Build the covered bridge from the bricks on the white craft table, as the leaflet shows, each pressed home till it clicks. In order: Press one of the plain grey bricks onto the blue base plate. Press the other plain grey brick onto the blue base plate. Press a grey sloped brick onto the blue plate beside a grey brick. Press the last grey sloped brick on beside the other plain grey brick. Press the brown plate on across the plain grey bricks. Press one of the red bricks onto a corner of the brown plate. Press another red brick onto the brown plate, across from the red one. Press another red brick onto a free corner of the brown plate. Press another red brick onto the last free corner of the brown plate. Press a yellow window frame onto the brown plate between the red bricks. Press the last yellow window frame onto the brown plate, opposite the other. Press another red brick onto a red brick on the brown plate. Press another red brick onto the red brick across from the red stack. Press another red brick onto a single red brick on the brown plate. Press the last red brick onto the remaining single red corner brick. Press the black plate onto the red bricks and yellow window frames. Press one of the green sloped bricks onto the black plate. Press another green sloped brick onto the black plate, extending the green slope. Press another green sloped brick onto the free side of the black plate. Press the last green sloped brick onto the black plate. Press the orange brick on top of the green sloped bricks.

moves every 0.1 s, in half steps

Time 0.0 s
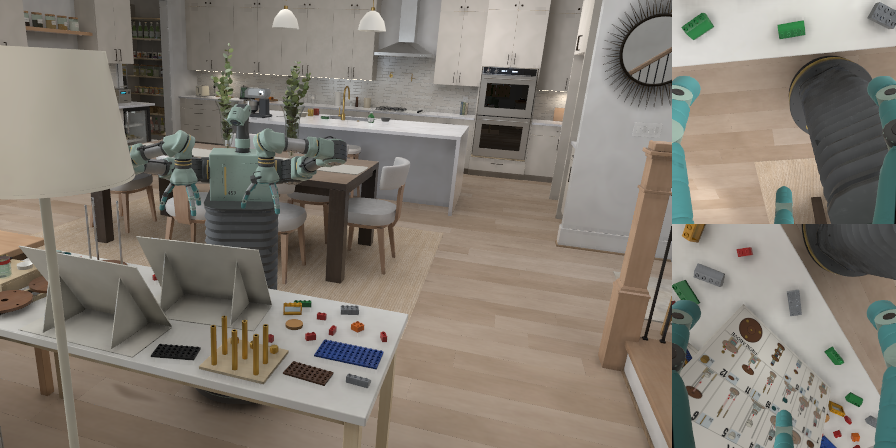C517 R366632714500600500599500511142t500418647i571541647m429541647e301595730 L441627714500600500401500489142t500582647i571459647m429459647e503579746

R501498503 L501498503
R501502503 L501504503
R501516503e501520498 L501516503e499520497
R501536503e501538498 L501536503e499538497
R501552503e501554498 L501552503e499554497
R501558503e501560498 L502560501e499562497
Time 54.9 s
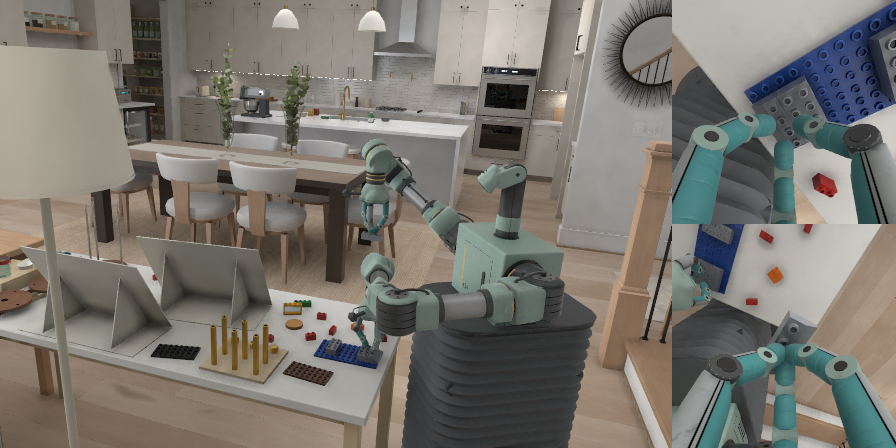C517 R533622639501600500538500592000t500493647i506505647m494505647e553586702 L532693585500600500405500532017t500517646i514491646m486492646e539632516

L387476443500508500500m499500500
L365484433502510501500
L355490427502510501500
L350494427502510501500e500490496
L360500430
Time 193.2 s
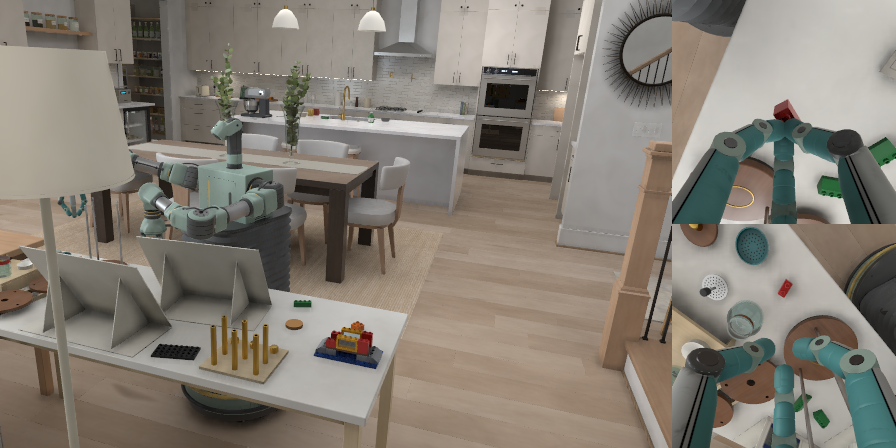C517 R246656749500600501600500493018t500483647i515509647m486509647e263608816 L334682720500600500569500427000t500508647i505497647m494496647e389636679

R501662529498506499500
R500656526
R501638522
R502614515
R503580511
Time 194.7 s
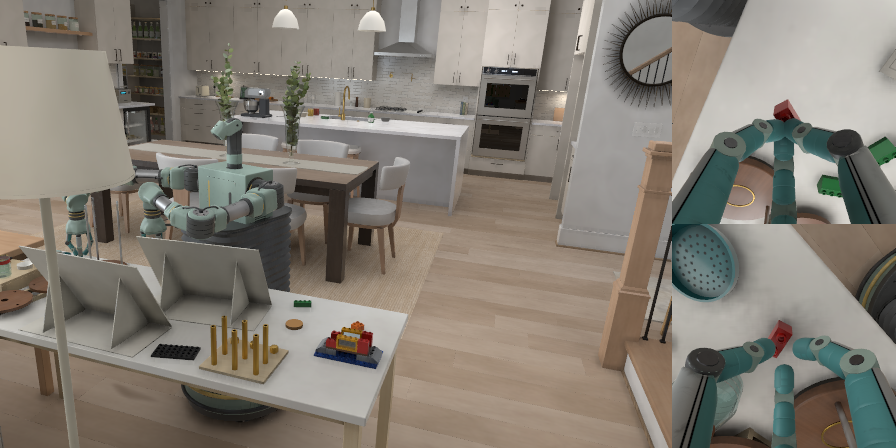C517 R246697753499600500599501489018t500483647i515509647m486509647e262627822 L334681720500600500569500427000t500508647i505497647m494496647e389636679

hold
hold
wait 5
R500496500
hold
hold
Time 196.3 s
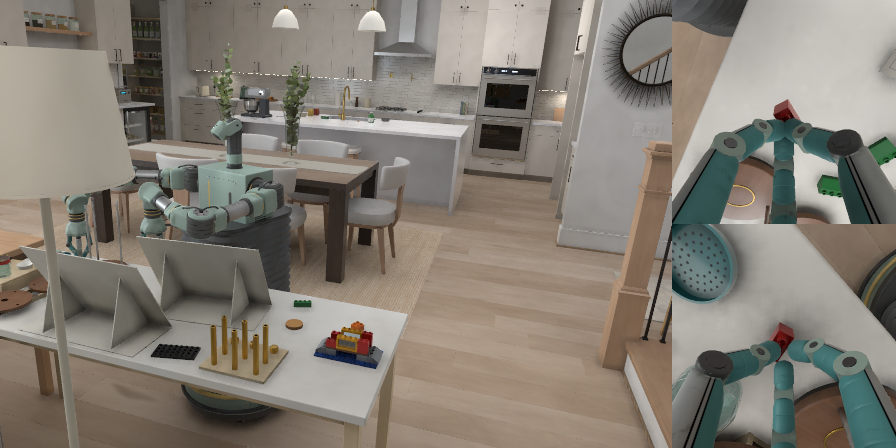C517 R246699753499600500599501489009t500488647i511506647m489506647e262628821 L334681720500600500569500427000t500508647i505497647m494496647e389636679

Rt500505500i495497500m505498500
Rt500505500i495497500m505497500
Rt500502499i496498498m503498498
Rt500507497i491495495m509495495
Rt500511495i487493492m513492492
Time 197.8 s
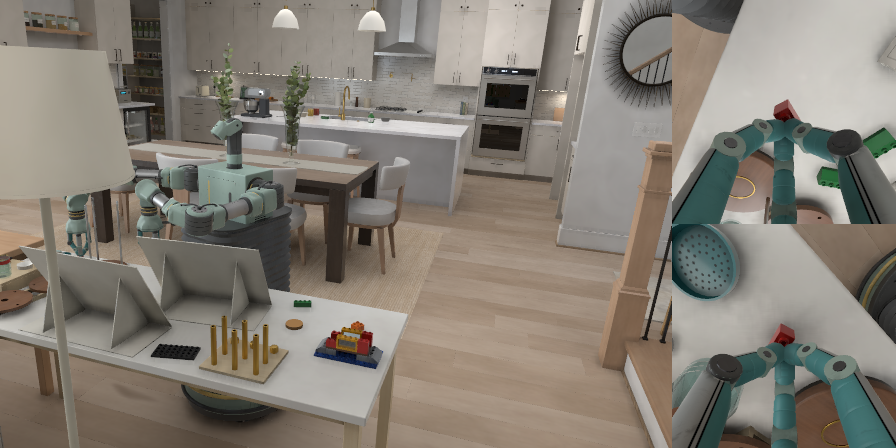C517 R246695754499600500599501489000t500493647i506504647m494504647e262627822 L329678719500600500568500427000t500508647i505497647m494496647e388633680

R529412522 L431432493
R559422546 L449448495499504502500
R587442568
R617466581
R635482578
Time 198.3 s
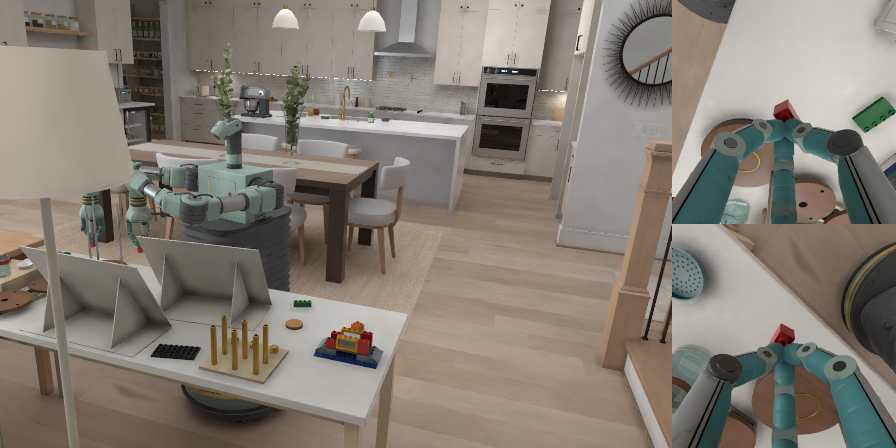C517 R260683764499600499599500489000t500493647i506504647m494504647e263623833 L321670718500600500567500426000t500508647i505497647m494496647e382625685

R650492554e512500542
R659496525e500496500
R661498491e488492450
R656498464
R640498455
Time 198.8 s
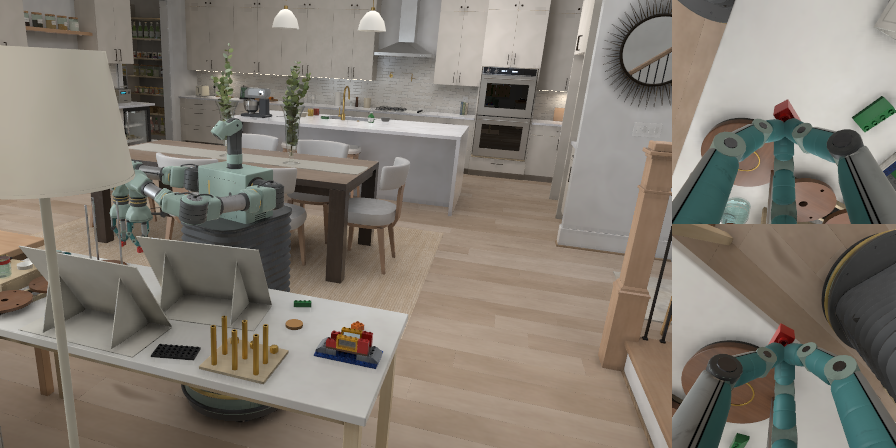C517 R289682765499600500599501489000t500493647i506504647m494504647e263623833 L321670718499600500567500426000t500508647i505497647m494496647e382625685

R617498455
R580498469
R545498483
hold
hold
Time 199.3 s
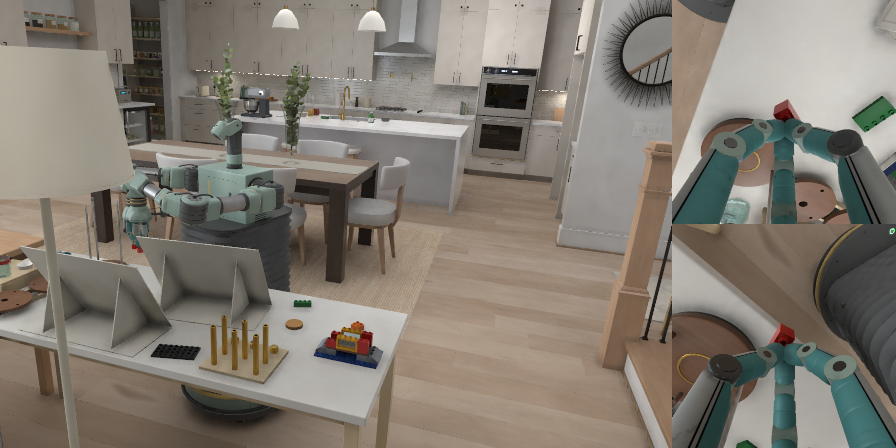C517 R301683761500600500599500489000t500493647i506504647m494504647e261623818 L321670718499600500567500426000t500508647i505497647m494496647e382625685

hold
hold
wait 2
B499502500
B496506499
B493511498
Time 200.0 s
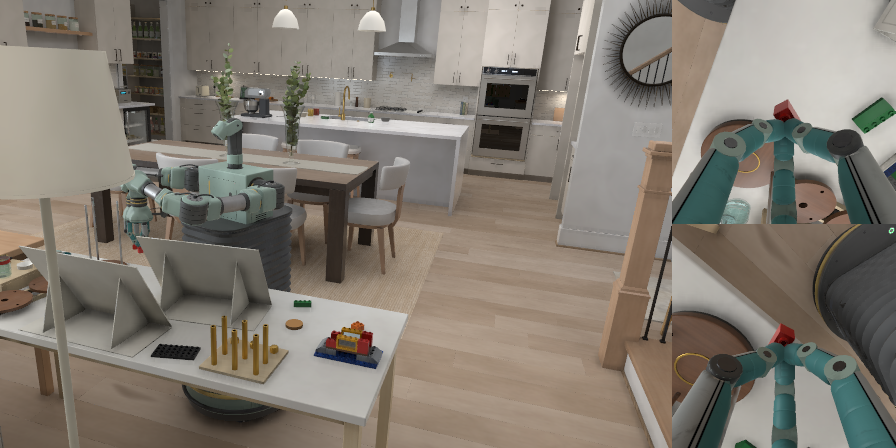C517 R303683761500600500599500489000t500493647i506504647m494504647e263623818 L322670718500600500567500426000t500508647i505497647m494496647e383625685

B491516498
B489521497
B486525497
B483529496
B481533496
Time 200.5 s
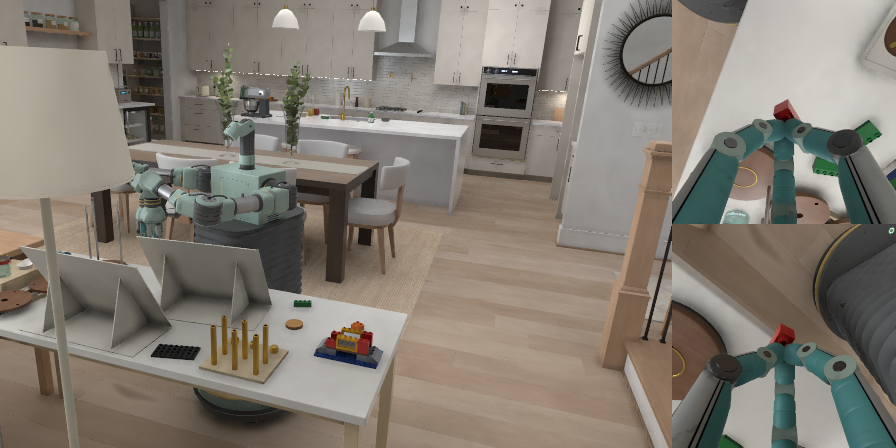C517 R317683761500600500599500488000t500493647i506504647m494504647e276623818 L336670718500600500566500425000t500508647i505497647m494496647e395625684

B478537494
B476541494
B474545494
B473549494
B471552493
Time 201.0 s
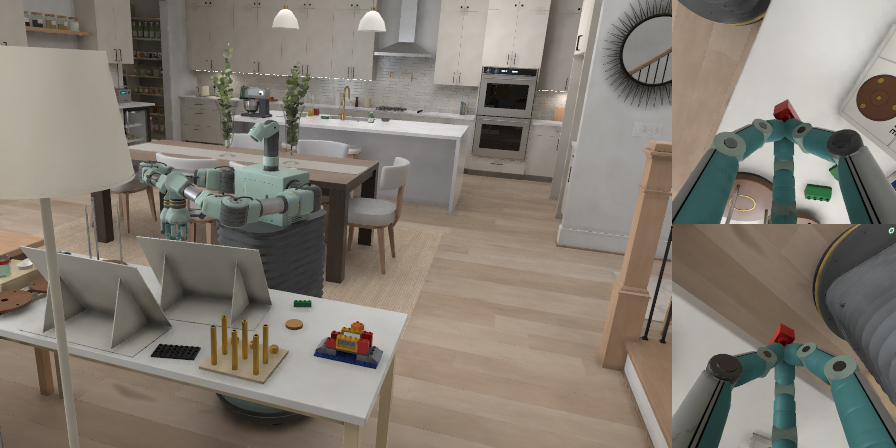C517 R342683761500600500599500486000t500493647i506504647m494504647e301623819 L361670718500600499564500423000t500508647i505497647m494496647e418625682

B469554492
B467557492
B465560492
B464562492
B464563491
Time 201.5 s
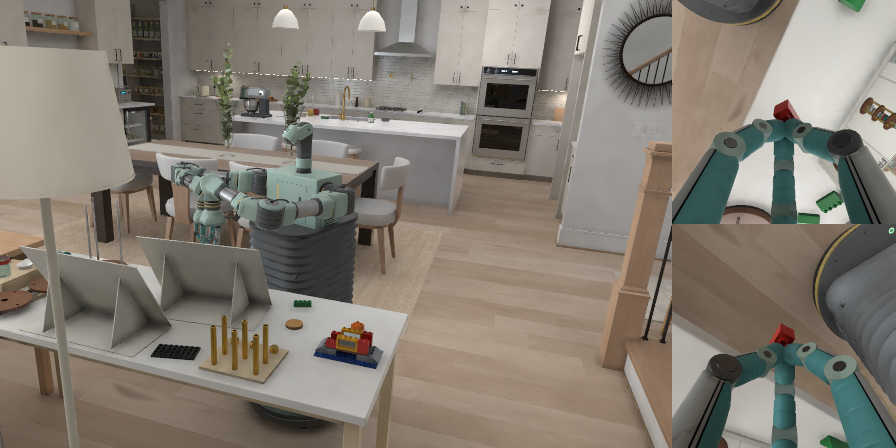C517 R377683760500600500599500483000t500493647i506504647m494504647e337623820 L394670716499600500562500422000t500508647i505497647m494496647e449625680

B463565491
L500498500 B462567491
B462567491
B462568490
B461568490
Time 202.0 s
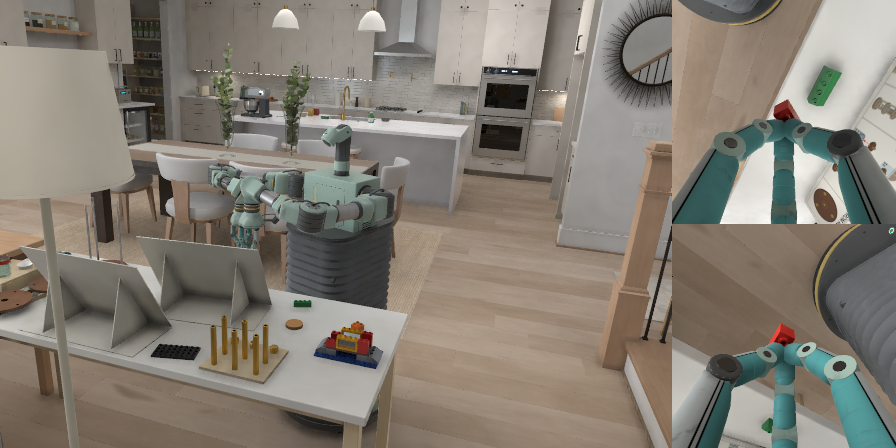C517 R411683758500600500598500480000t500493647i506504647m494504647e377623819 L427670714499600500560500420000t500508647i505497647m494496647e484625675

B461568491
B461567491
B462567491
B462566491
B463565491
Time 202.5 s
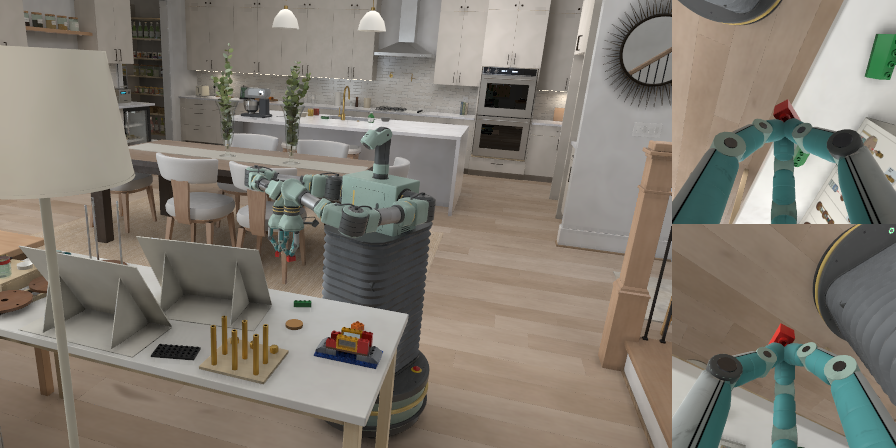C517 R454683754500600500597500476000t500493647i506504647m494504647e418623816 L468670710499600500557500418000t500508647i505497647m494496647e521625669

B464563491
B466561491
B467558492
B468556492
B469553493
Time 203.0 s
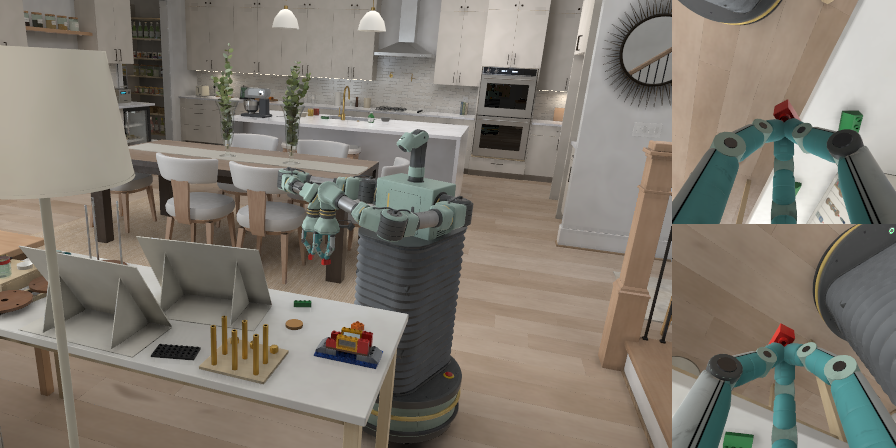C517 R485683750500600500596500474000t500493647i506504647m494504647e455623813 L498670705499600500554500416000t500508647i505497647m494496647e553625663

B471550493
B473547494
B475543494
B478539495
B480535495
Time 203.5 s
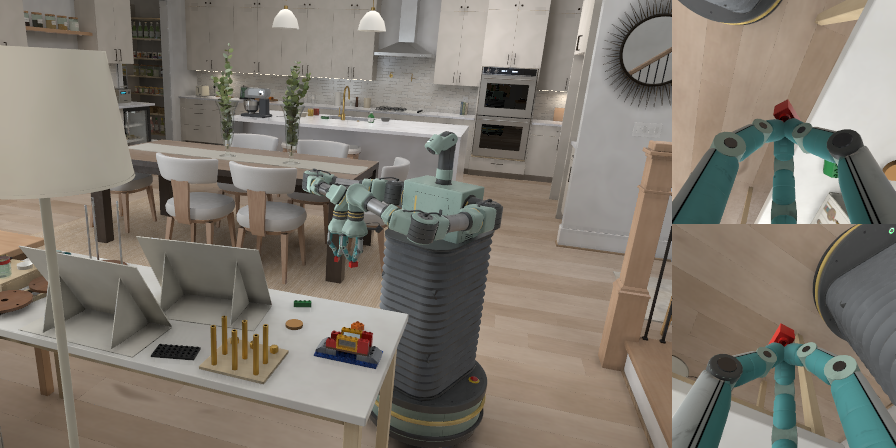C517 R514682746500600500596500471000t500493647i506504647m494504647e483623810 L525670701499600500552500415000t500508647i505497647m494496647e577625658

B482531496
B484527496
B487523497
B490518497
B492513498
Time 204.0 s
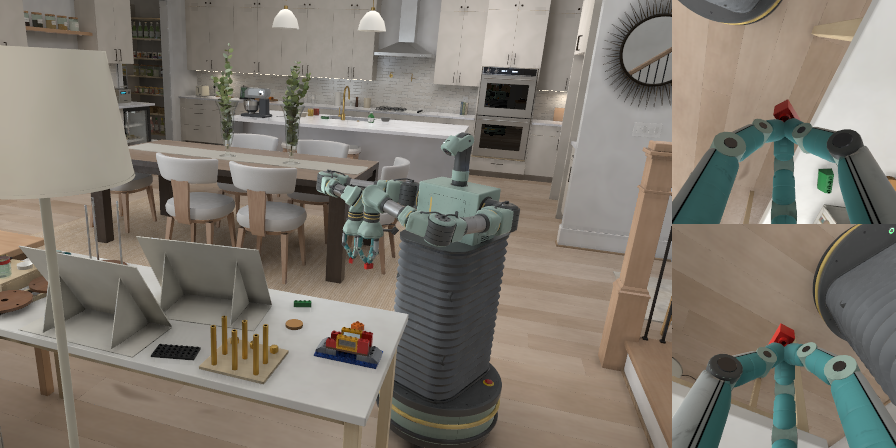C517 R527682744500600500595500470000t500493647i506504647m494504647e498623808 L539670698499600500551500414000t500508647i505497647m494496647e590625655

L500498500501500498500 B495509499
hold
B502506497
B506514490
B511527482
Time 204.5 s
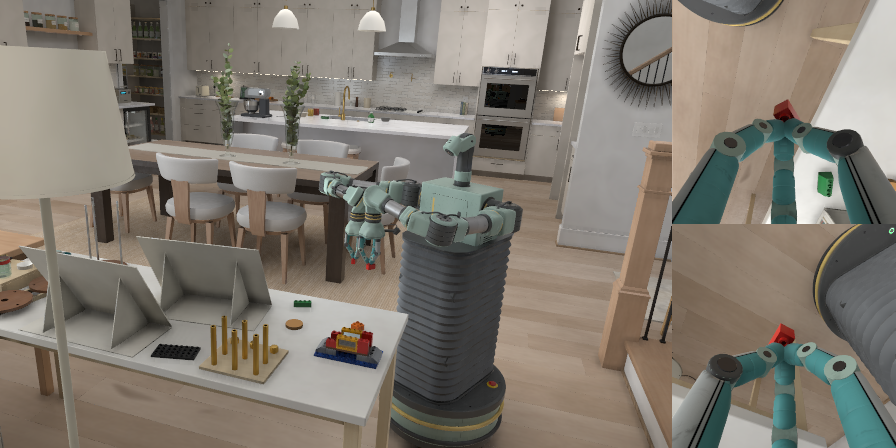C517 R529683743500600499595500468000t500493647i506504647m494504647e502623807 L540670697500600500549499413000t500508647i505497647m494496647e593625652

B517539475
B521549470
B524555465
B526559462
B527560461
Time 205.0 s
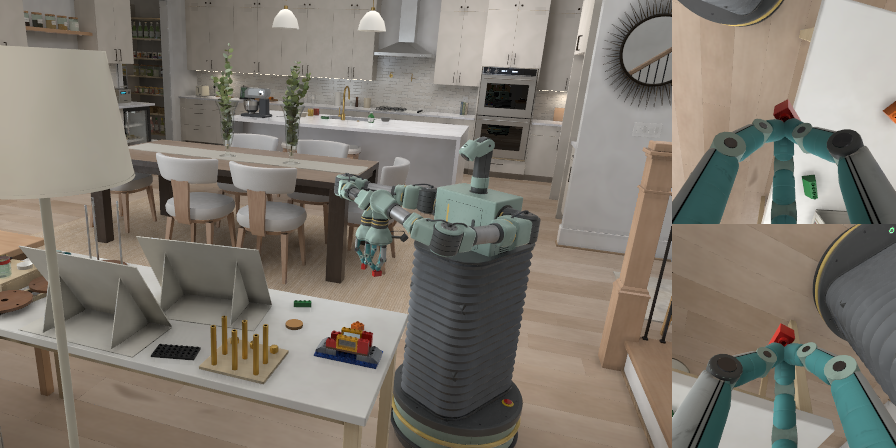C517 R539682727500600500590500457000t500493647i506504647m494504647e518623795 L544670680500600500539500408000t500508647i505497647m494496647e591625631

B526558463
B524553466
B521546470
B516537476
B511525484
